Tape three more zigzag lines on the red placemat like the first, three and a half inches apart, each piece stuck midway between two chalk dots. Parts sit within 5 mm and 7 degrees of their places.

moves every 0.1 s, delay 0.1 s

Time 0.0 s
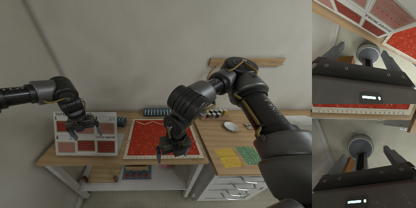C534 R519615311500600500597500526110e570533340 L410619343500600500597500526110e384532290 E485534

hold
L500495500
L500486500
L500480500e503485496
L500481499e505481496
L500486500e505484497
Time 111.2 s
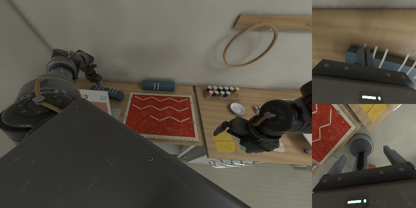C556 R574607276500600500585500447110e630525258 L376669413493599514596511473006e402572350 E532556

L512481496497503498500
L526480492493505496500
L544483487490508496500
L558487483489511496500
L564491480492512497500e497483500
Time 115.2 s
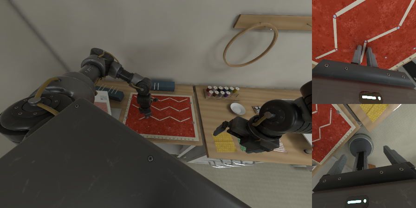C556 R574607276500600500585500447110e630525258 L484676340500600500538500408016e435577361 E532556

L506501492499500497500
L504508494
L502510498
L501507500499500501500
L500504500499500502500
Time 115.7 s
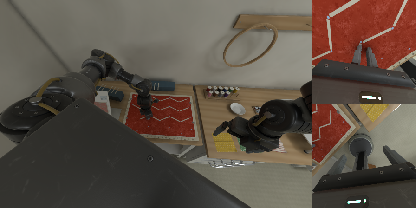C556 R574607276500600500585500447110e630525258 L486678338503600499538498408016e435578360 E532556

L500504500498500503500
L500503500498500503500
hold
L500503500499501501500
L499499500
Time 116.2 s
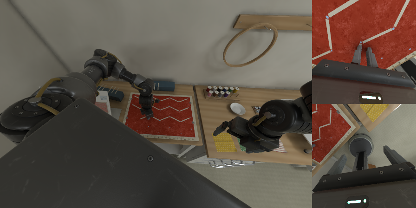C556 R574607276500600500585500447110e630525258 L486678338499600497539498408016e438578361 E532556

L496495499
L485495494
L476498489e479497498
L479504490e484500497
L491508496
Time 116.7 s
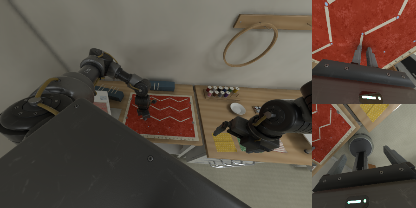C556 R574607276500600500585500447110e630525258 L480676335498600496538497407016e434577360 E532556

L499506500501500499500
L501504501501500498500
L501503501501499497500
L501503501501499496500
L500499500
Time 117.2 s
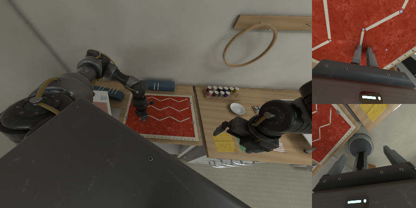C555 R574607276500600500585500447110e630525259 L479678335501600498538498408016e430578360 E532556

L498496500
L493496497
L488498495
L490503495
L495507498500501501500
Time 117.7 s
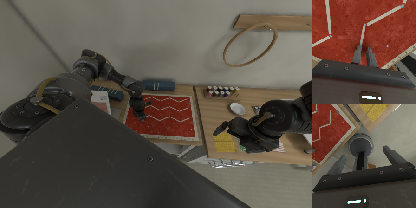C556 R574607276500600500585500447110e630525258 L475677333503600499538498408016e425578359 E532556

hold
hold
L500495500500500501500
L499487503501500502500
L495478513501498502500
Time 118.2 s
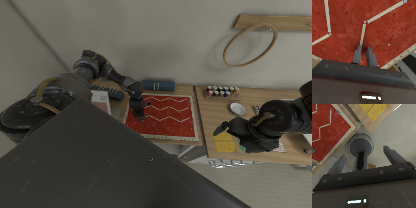C556 R574607276500600500585500447110e630525258 L475677333501600499538499407016e425578358 E532556

L491474525501495501500
L485475540500492500500
L480480552500490500500e470473496
L476485558500488500500
L475487558500487500500
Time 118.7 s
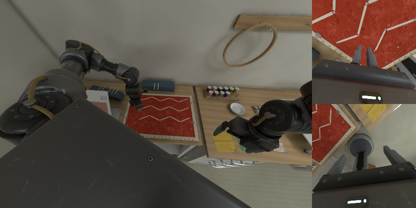C556 R574607276500600500585500447110e630525258 L468665351500600500548500412016e417567359 E532556

L472489557500487500500
L469491556500488500500
L465492555500487501500
L463493552501487501500e492492497
L459495549501486500500e492493497
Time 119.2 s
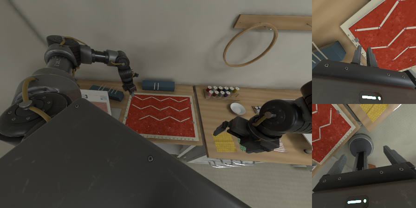C556 R574607276500600500585500447110e630525258 L453660380500600499567499426016e407561355 E532556

L455496546501486500500e494497498
L450496542501486500500e495499499
L447497538501486501500
L444499532500486501500
L442500527500486500500
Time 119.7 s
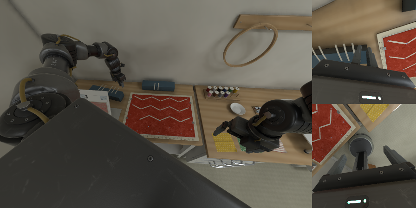C556 R574607276500600500585500447110e630525258 L428658402500600500583500444016e404559354 E532556

L439501521501487500500
L438503516501488501500
L436505510503488502500
L438506507505489502500
L447508503506491503500
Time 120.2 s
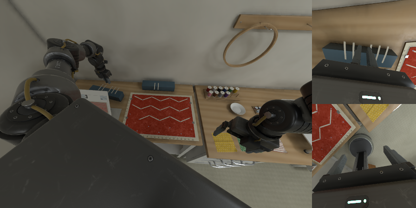C556 R574607276500600500585500447110e630525258 L397660410500600502593501464016e405563354 E532556

L460509501505493503500
L477508500504496502500
L491506500
hold
hold
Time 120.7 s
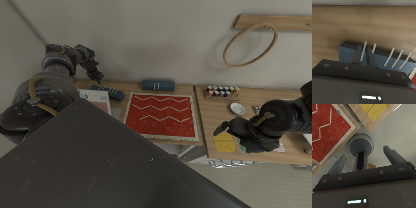C556 R574607276500600500585500447110e630525258 L383664411497600508596505472016e401567351 E532556

hold
hold
L500507500501500501500
L501514500502500501497
L501514499
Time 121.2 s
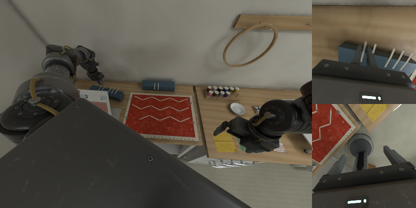C556 R574607276500600500585500447110e630525258 L383665411496600509596507472016e401568351 E532556

L500509499
L500504500501500500497
hold
L501500500500500500497
hold
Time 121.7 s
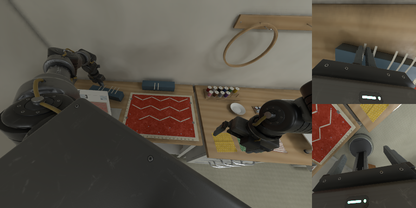C556 R574607276500600500585500447110e630525258 L383669411495599510596507472006e400570350 E532556

hold
L500498500
L500492500
L500487500
L500489499
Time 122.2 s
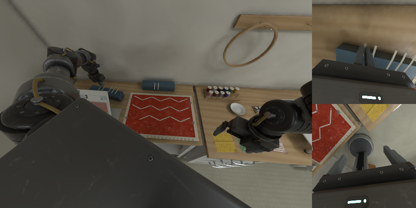C556 R574607276500600500585500447110e630525258 L383667411496599510596507472006e400570350 E532556

Le497492499
hold
hold
hold
L506493498497508499500
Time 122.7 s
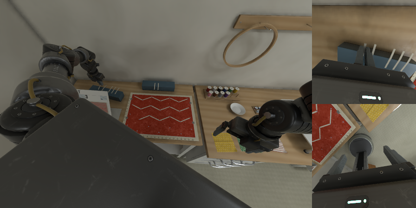C556 R574607276500600500585500447110e630525258 L383665411495599510596507472006e399567350 E532556

L513487495494517499500
L520485493493527499500
L524489491494533499500
L526492490496536499500
L526494490498536499500
